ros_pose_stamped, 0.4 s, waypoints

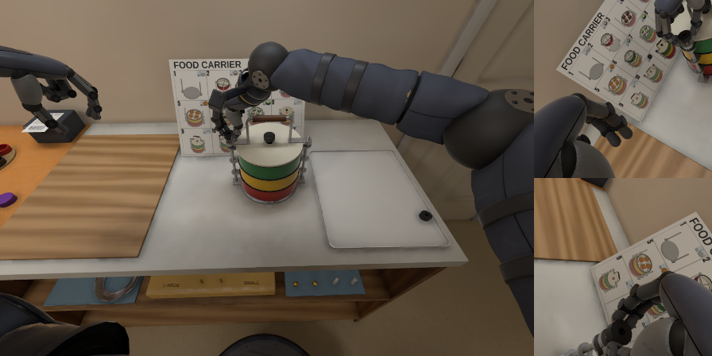R 548 200 1047, 5 6 -100, 50 87 8, 20, tips 15 33 124, 23 68 125, 6 68 125, -10 43 56, -22 42 51. L 402 436 1151, 0 0 -100, -95 31 0, 42, tips 14 -18 125, 24 -75 125, 6 -75 125, -10 -40 66, -21 -39 60. Base. Head 12 48. Camera 128 17 1382, 65 14 -74, 21 -98 0
right_pose: {position: {x: 0.5480, y: 0.2005, z: 1.0475}, orientation: {x: 0.257, y: 0.966, z: 0.036, w: 0.017}}
right_gripper: {position: 0.0202}
right_thumb: {thumb_x: 0.0150, thumb_y: 0.0331, thumb_z: 0.1237}
right_index: {index_x: 0.0227, index_y: 0.0682, index_z: 0.1253}
right_middle: {middle_x: 0.0059, middle_y: 0.0683, middle_z: 0.1246}
right_ring: {ring_x: -0.0101, ring_y: 0.0426, ring_z: 0.0558}
right_little: {little_x: -0.0218, little_y: 0.0416, little_z: 0.0509}
left_pose: {position: {x: 0.4019, y: 0.4360, z: 1.1509}, orientation: {x: 0.588, y: -0.809, z: 0.000, w: 0.000}}
left_gripper: {position: 0.0416}
left_thumb: {thumb_x: 0.0145, thumb_y: -0.0183, thumb_z: 0.1247}
left_index: {index_x: 0.0241, index_y: -0.0749, index_z: 0.1249}
left_middle: {middle_x: 0.0059, middle_y: -0.0750, middle_z: 0.1248}
left_ring: {ring_x: -0.0102, ring_y: -0.0401, ring_z: 0.0658}
left_little: {little_x: -0.0212, little_y: -0.0390, little_z: 0.0597}
base: {forward: 0.0000, left: 0.0000, turn_left: 0.000}
head: {pan: 0.210, tilt: 0.836}

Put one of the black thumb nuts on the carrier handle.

right_pose: {position: {x: 0.5475, y: 0.2003, z: 1.0503}, orientation: {x: 0.257, y: 0.966, z: 0.035, w: 0.017}}
right_gripper: {position: 0.0055}
right_thumb: {thumb_x: 0.0160, thumb_y: 0.0443, thumb_z: 0.1197}
right_index: {index_x: 0.0223, index_y: 0.0621, index_z: 0.1238}
right_middle: {middle_x: 0.0060, middle_y: 0.0623, middle_z: 0.1229}
right_ring: {ring_x: -0.0103, ring_y: 0.0428, ring_z: 0.0556}
right_little: {little_x: -0.0213, little_y: 0.0414, little_z: 0.0512}
left_pose: {position: {x: 0.4013, y: 0.4355, z: 1.1517}, orientation: {x: 0.588, y: -0.809, z: 0.000, w: 0.000}}
left_index: {index_x: 0.0240, index_y: -0.0744, index_z: 0.1249}
left_middle: {middle_x: 0.0058, middle_y: -0.0748, middle_z: 0.1248}
left_ring: {ring_x: -0.0104, ring_y: -0.0402, ring_z: 0.0649}
left_little: {little_x: -0.0212, little_y: -0.0394, little_z: 0.0594}
